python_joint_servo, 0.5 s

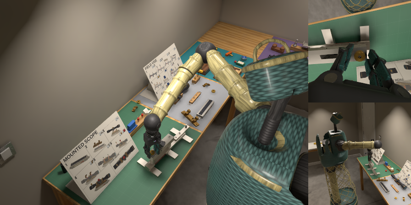R joints 99 40 59 126 80 66 115, 556 -100 135, 0 0 -100, 48 88 0, 44. Torso joints 838. Base. Camera 46 705 1347, 39 -63 -66, -85 -53 1
arm.servo_j([1.727, 0.693, 1.032, 2.190, 1.403, 1.148, 2.001])
arm.gripper.move(0.044)
torso.move(0.838)
base.move(0.000, 0.000, 0.000)

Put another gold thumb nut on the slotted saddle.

arm.servo_j([1.778, 0.721, 1.043, 2.196, 1.463, 1.166, 1.899])
arm.gripper.move(0.047)
